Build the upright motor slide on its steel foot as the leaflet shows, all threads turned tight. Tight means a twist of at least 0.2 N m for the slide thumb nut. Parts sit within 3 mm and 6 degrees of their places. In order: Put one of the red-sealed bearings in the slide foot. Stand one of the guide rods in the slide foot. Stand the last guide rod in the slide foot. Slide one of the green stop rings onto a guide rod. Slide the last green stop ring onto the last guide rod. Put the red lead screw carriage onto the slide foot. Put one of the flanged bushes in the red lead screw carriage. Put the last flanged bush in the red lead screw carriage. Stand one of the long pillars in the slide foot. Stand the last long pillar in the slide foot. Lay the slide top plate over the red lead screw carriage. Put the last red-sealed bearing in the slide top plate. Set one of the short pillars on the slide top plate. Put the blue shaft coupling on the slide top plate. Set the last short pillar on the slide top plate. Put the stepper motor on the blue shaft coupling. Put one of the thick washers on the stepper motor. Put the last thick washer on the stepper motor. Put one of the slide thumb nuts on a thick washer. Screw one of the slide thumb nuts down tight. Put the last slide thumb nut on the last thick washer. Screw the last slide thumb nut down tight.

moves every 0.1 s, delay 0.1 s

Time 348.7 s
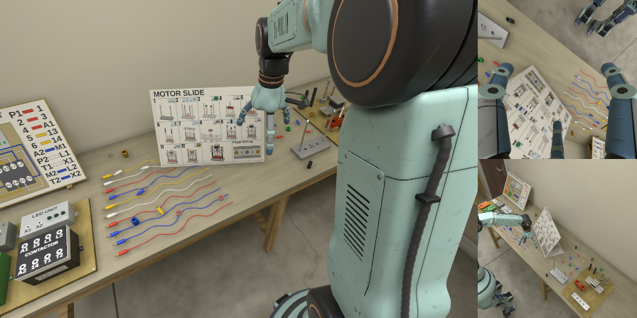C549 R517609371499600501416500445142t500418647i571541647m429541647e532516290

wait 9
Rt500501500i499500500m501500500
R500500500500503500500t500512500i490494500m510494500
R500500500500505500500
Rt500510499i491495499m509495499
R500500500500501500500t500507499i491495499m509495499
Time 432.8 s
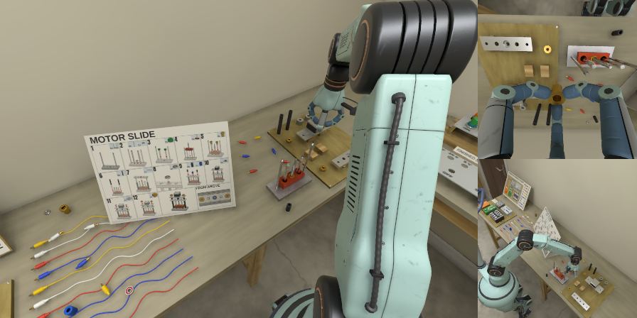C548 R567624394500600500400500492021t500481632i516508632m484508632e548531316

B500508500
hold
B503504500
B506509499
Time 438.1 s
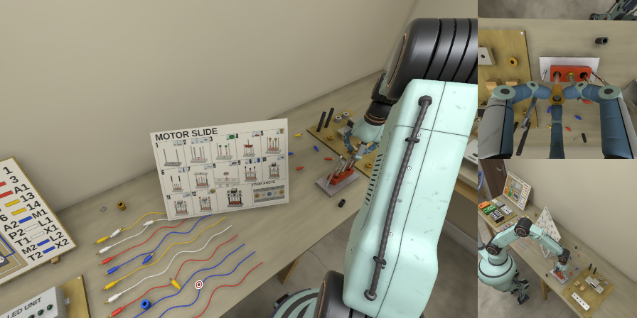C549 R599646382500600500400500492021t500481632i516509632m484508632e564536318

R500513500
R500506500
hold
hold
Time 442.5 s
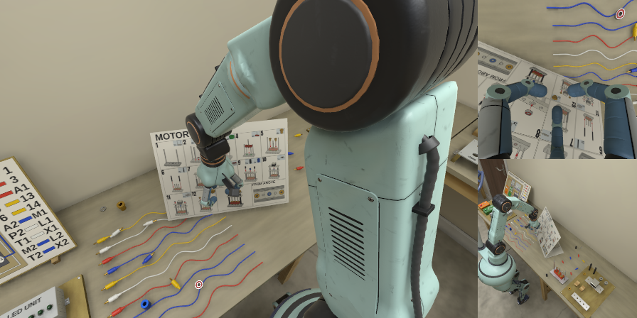C549 R481640335501600500400501494036t500474632i522513632m477513632e521517286

R451508483
R451508486
R449509492
R448509499
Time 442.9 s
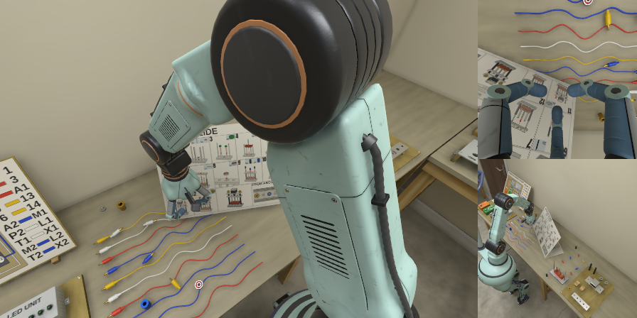C549 R459644328501600500400501494036t500474632i522513632m477513632e510521288

R449509507
R450509513500501501500
R451509518
R452508521
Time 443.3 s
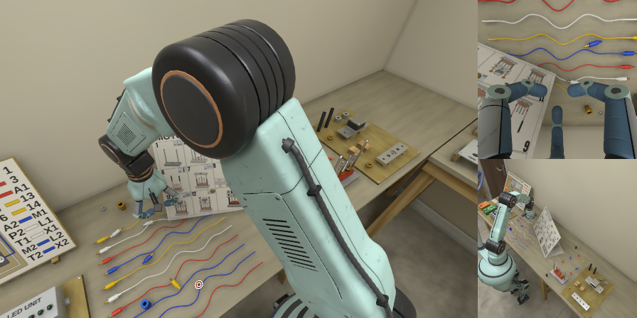C549 R437647331501600500400501495036t500474632i522513632m477513632e496531293

R452508521
R452509521
R452509522
R454510521
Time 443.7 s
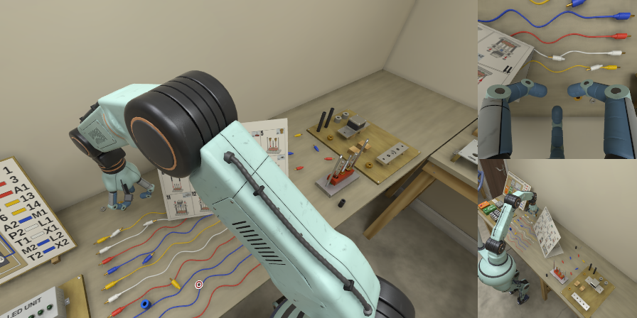C549 R416651340501600499400501495036t500474632i522513632m477513632e482546299

R458517519
R464524516
R477529511
R489528506
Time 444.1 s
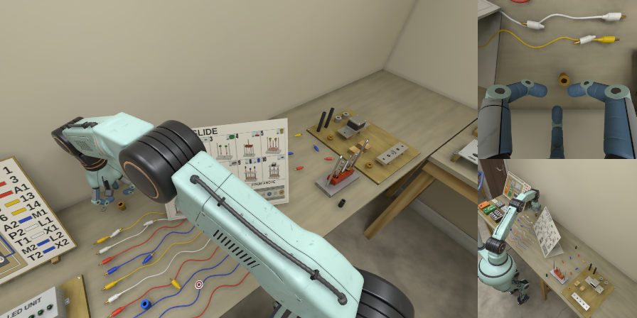C549 R399659347501600499400501495036t500474632i522513632m477513632e470569304

R496517503
R499506501
hold
hold
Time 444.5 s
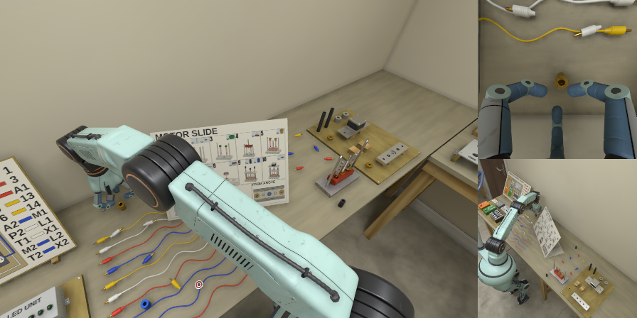C549 R397665348500600500400500495036t500474632i522513632m477513632e468577305

R500509495
R499518490
R498519492
R499515497
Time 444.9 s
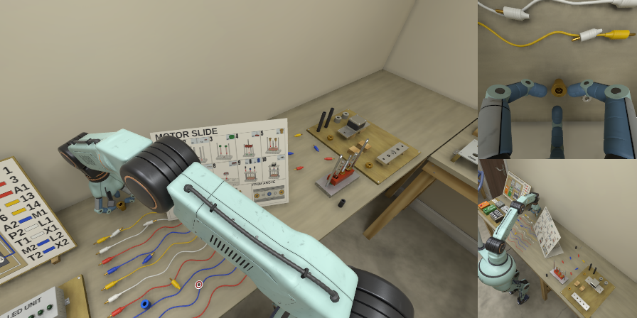C549 R397670346500600500400500495036t500474632i522513632m477513632e467577305

R500509499
hold
R500500500
hold
Rt500505500i496498500m504498500
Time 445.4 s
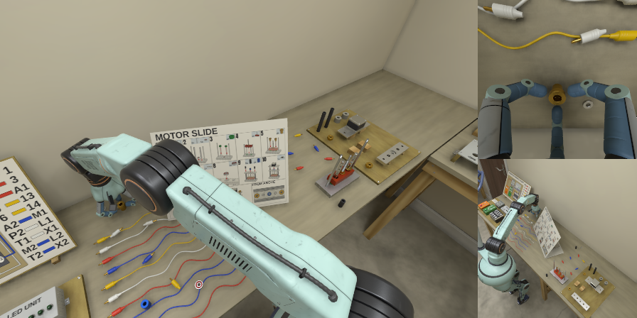C549 R396673345500600500400500495036t500474632i522513632m477513632e466579305

hold
Ri496498500
Rt500503500i496498500m504498500
Ri496498500m504498500
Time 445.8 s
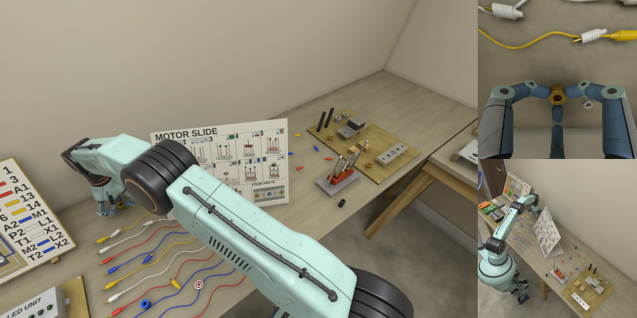C549 R396673345500600500400500495027t500479632i519511632m481511632e466579305

Rt500503500i496498500
Rt500497500i501500500
Rt500501499i496498497m503498498
Rt500505497i492495494m507496495
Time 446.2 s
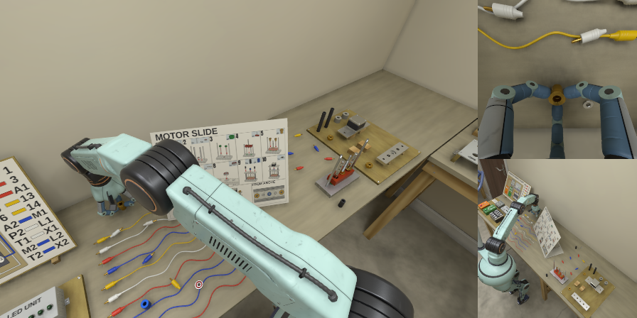C549 R396673345500600500400500495024t500479632i517510633m483510633e466579305

hold
R500497500i494496497
R502485500t500504498m506497497
R505470499i494497497
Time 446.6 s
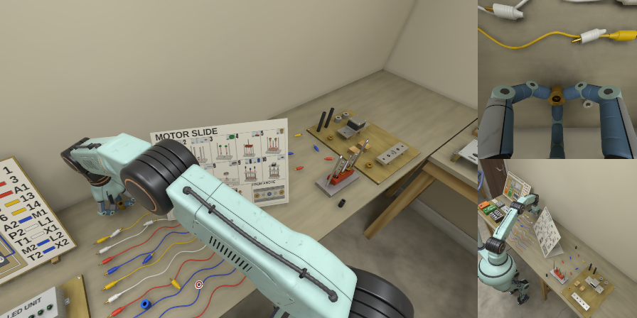C549 R397672345500600500400500495021t500480632i515509632m484509631e467579304

R513460496
R523457493t500505497i493497496
R534464491i492496495m507496496
R542473489t500506496i491495494m508495495
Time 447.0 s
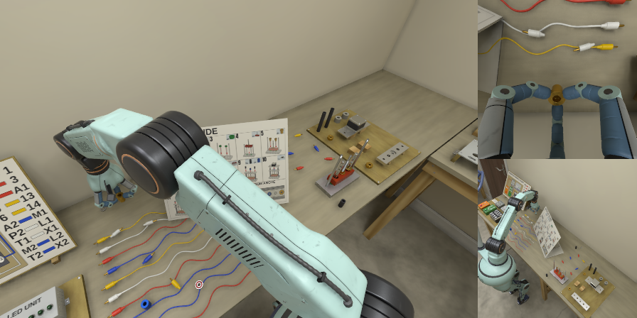C549 R404656343499600500400499495021t500481632i515509632m485509631e472563303

R547481488
R549487487
R550489486t500506497
R550490487
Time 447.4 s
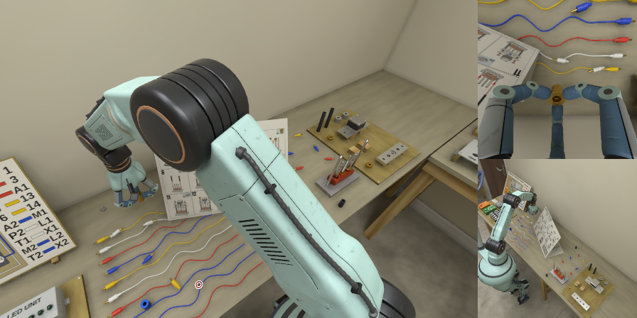C549 R425648338499600500400499495020t500481631i515509632m485509631e486542298

R551490490
R551490494
R551490499
R551490504
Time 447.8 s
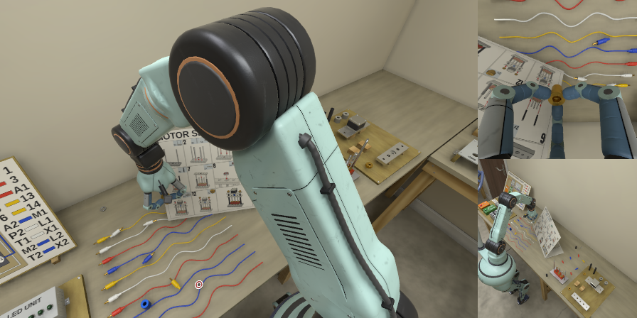C549 R447644335499600500400499495020t500481631i515509632m485509631e500528293

R551490509
R550490512
R549490514
R549490514
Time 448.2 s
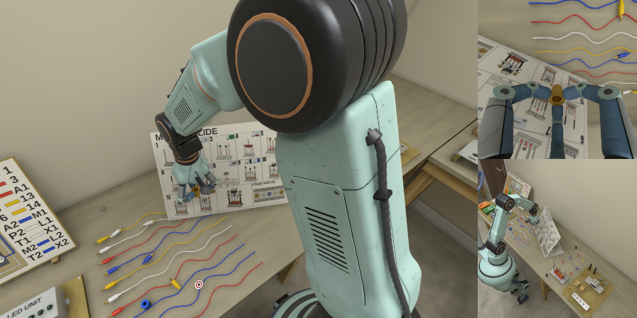C549 R469639339499600500400499495020t500481631i515509632m485509631e513521290

R550490515
R550490515
R550491514
R550491514
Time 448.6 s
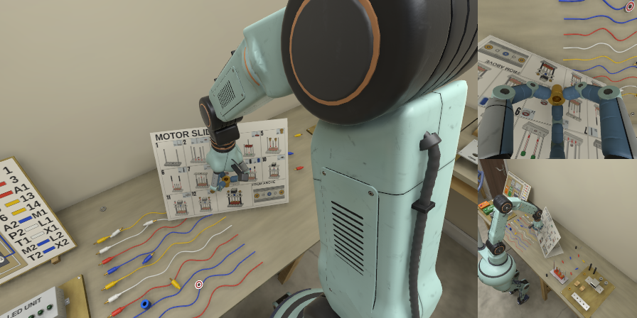C549 R491635345499600500400499495020t500481631i515509632m485509631e523517287

R549490514
R549490515
R549491514
R550490515
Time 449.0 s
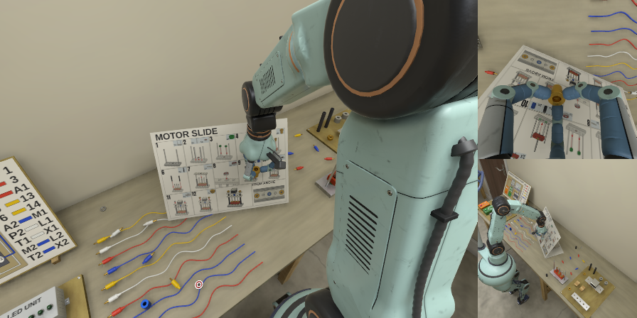C549 R513631351499600500400499495020t500481631i515509632m485509631e530515285

R550490515
R550490515
R549491515
R549490515
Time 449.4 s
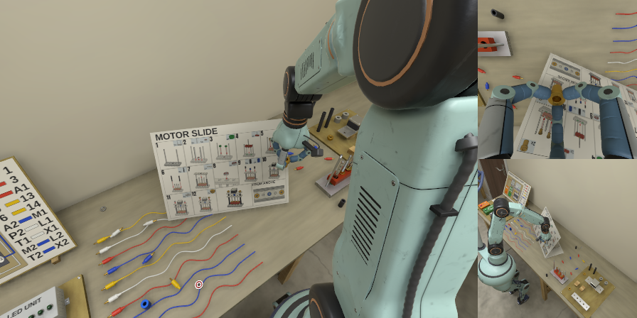C549 R535627358499600500400499495020t500481631i515509632m485509631e535514286

R550490515
R550491515
R550491515
R550491515499501500500
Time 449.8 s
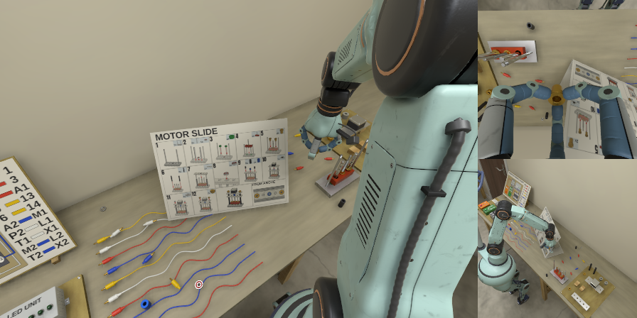C549 R557623364500600500400500495020t500481631i515509632m485509631e540516290

R550493514
R548497514500500499500
R541509512
R533522509
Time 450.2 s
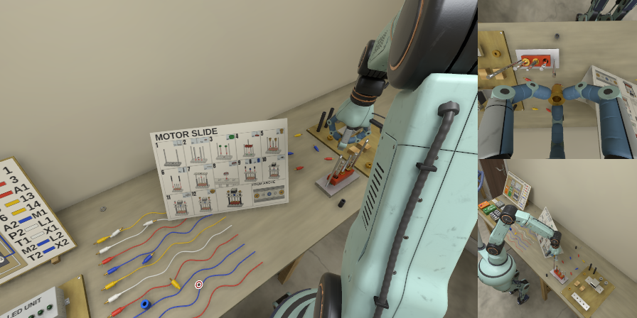C549 R578621370499600499400499495020t500481631i515509632m485509631e548519298

R520530506
R509530503
R502519500
hold
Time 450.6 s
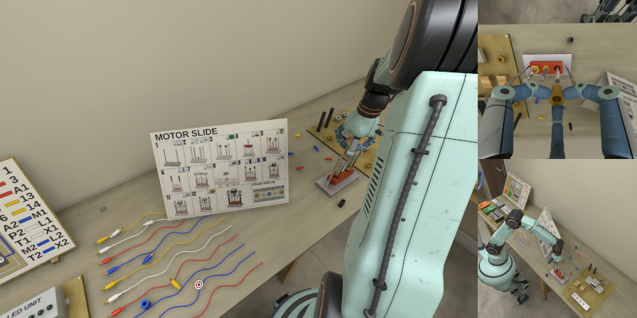C549 R586633373500600499400500495020t500481631i515509632m485509631e554524306

R500500500
hold
hold
hold
R499507500
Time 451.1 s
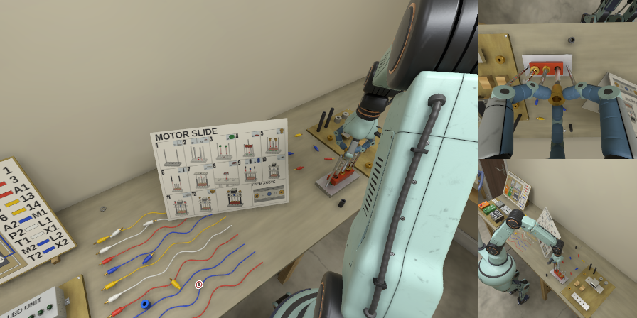C549 R586633373500600500400500495020t500481631i515509632m485509631e554525306

R499513499
R499513500
R500510500
R500508500
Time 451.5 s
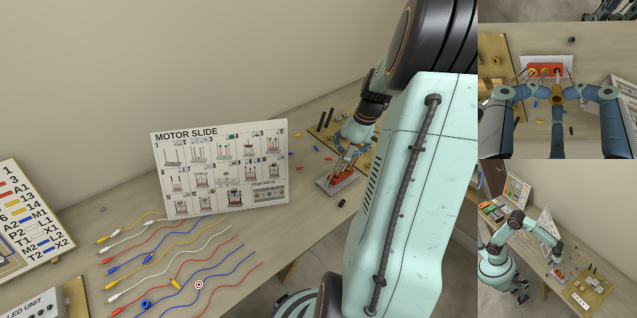C549 R586638373500600500400500495020t500481631i515509632m485509631e555526308

R500507500
hold
hold
hold
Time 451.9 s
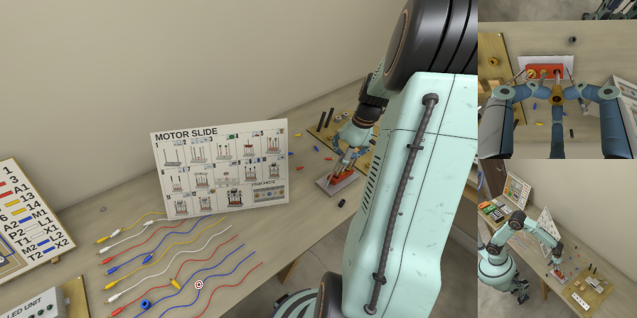C549 R586640373500600500400500495020t500481631i515509632m485509631e555527309

R500508500
R500517500
R500521500
R500521500
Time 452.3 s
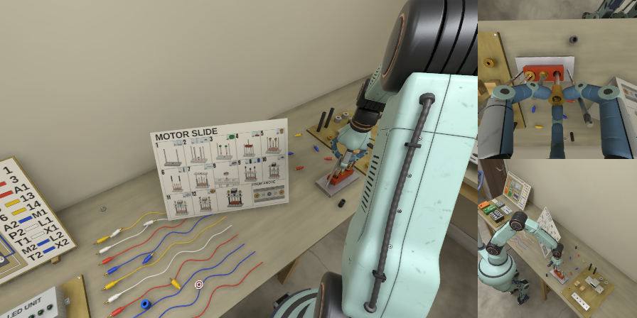C549 R586645373500600500400500495020t500481631i515509632m485509631e556528311

R500517500
R500512500
R500506500
hold
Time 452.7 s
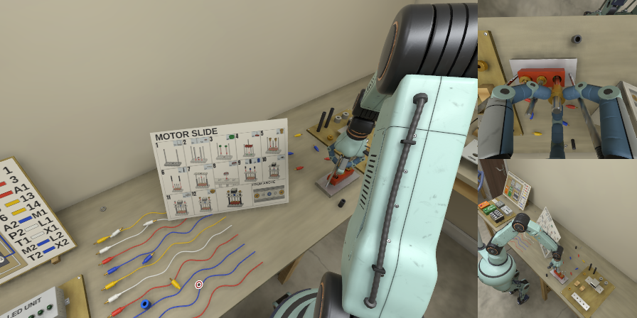C549 R586652373500600500400500495020t500481631i515509632m485509631e557531314

hold
Rt500505497i493497496m506496497
Rt500502499i497499499m502499499
Rt500499500i501500500m499500500
Rt500497500i503501500m498502500
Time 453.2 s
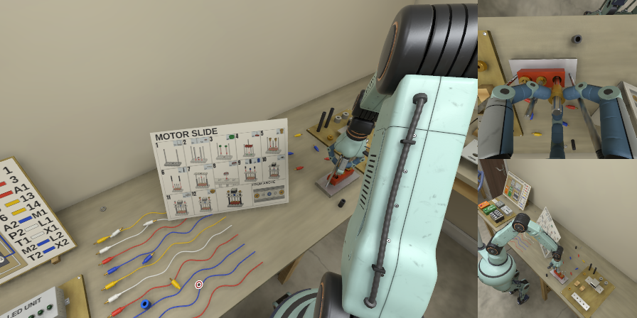C549 R586652373500600500400500495021t500481631i515510632m484509632e557532315

Rt500496500i503501500m497502500
hold
Ri503502500m498501500
Rm498501500
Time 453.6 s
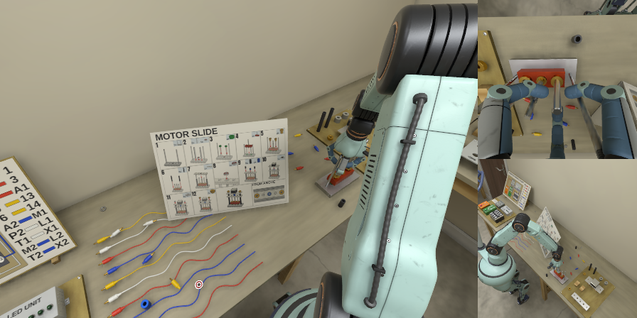C549 R586652373500600500400500495028t500477631i518511632m481511632e557531315

R500499500t500500501i502501500
R500494500m499500501
R500486500t500500501
R500474500
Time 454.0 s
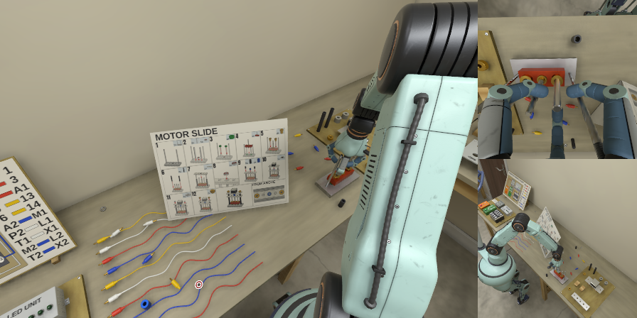C549 R586650373500600500400500495031t500476632i520512632m480512632e557531314

R500463500
R497456501
R492452504500499500500
R481458511500498500500
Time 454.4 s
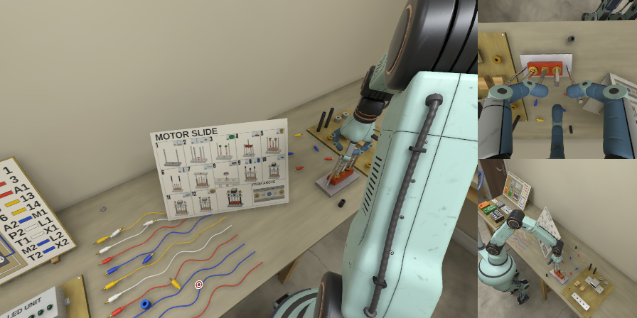C549 R585633373500600500400500495031t500476633i520512632m479512633e554525307

R472468517500497500500
R473488516499497501500
R480503512499498501500
R491507506500499500500
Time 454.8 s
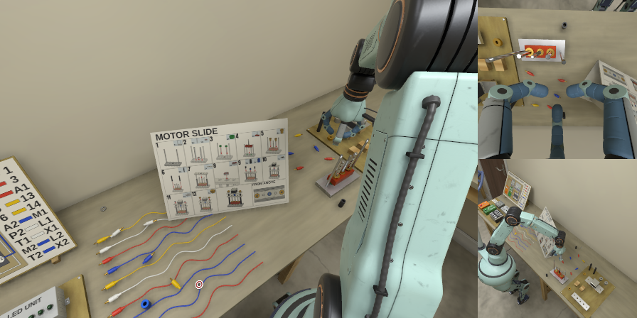C549 R574623379500600500400500491031t500476633i520512632m479512633e549523304

hold
R500500500
hold
hold
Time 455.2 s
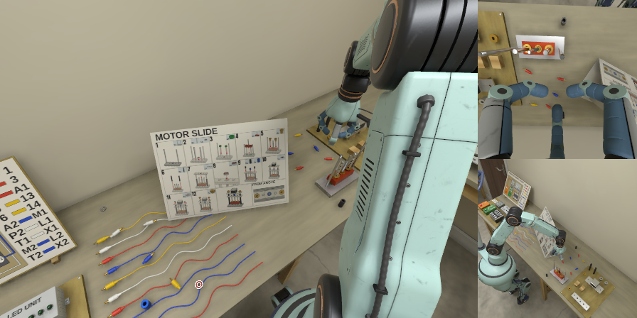C549 R573624380500600500400500490031t500476633i520512632m479512633e548524306

B498496500
B494491500
B490484500
B486478500
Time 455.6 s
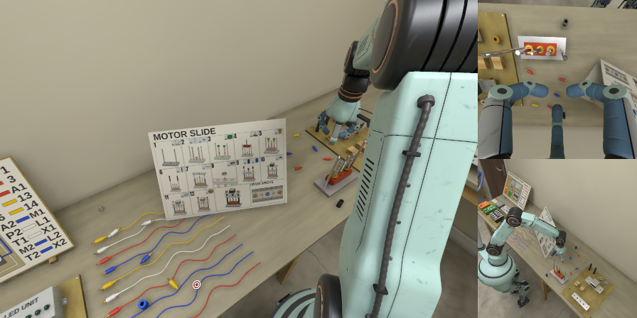C549 R573624380501600500400500490031t500476633i520512632m479512633e548524306

B483473500
B481470500
B480468501
B479466501
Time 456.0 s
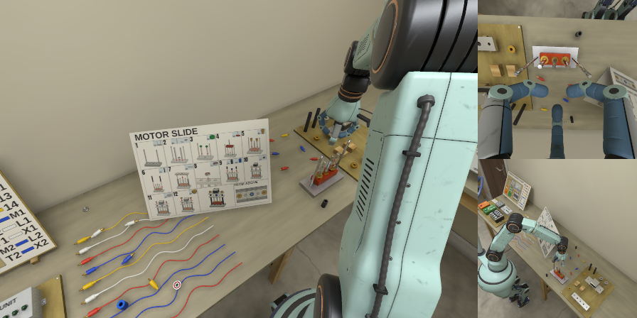C549 R573624380500600500400500490031t500476633i520512632m479512633e546524306

B479466500
B480468500
B481470500
B484474500
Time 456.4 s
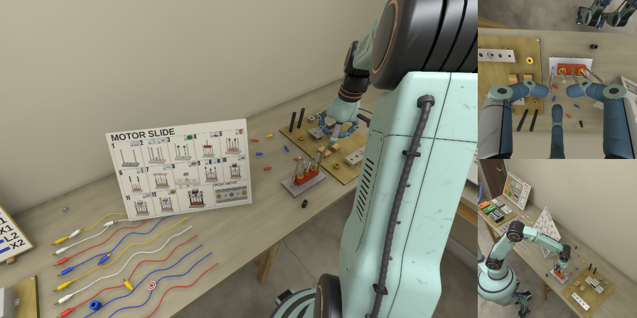C549 R573624380500600500400500490031t500476633i520512632m479512633e546524306

B487479500
R499500500 B490485500
B494491500
hold
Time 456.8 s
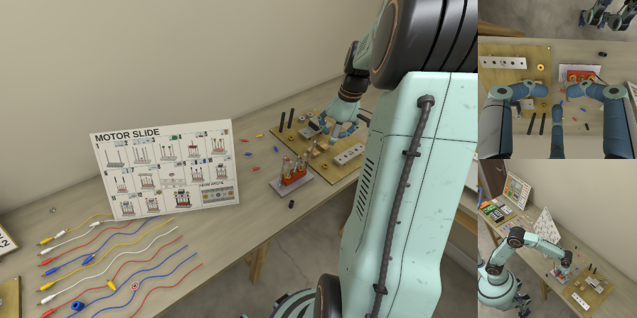C549 R572624380500600500400500490031t500476633i520512632m479512633e547524306

B500497500
B501492500
B500486500
B500481501
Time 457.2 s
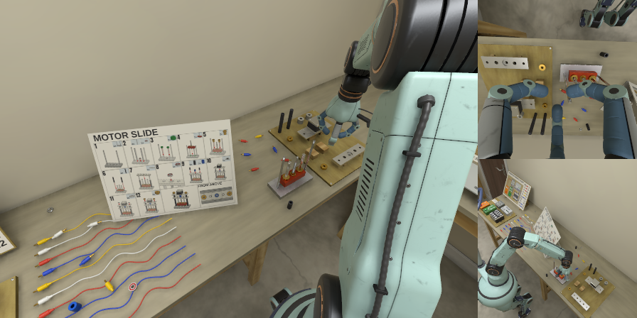C548 R573624380500600500400500490031t500476633i520512632m479512633e549524305

B500477501
B500473500
B500470500
B500467500
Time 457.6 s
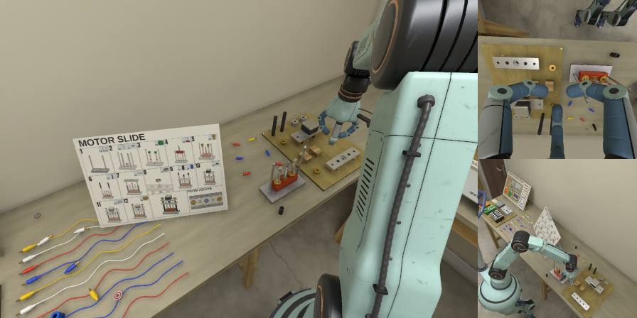C549 R573624380500600500400500490031t500476633i520512632m479512633e547524305

B500465501
B500464501
B500464500
B500464500
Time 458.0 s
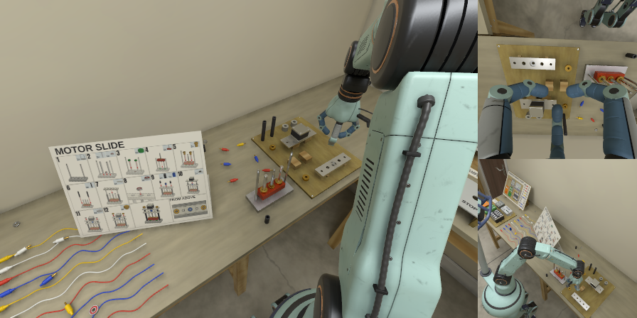C549 R573624380500600500400500490031t500476633i520512632m479512633e547524304

B500465500
B500467501
B500470501
B500472500
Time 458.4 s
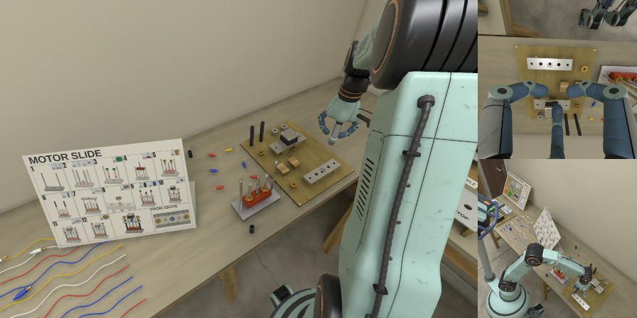C549 R573624380500600500400500490031t500476633i520512632m479512633e547524304

B500476500
B500481500
B500486500
B500490500
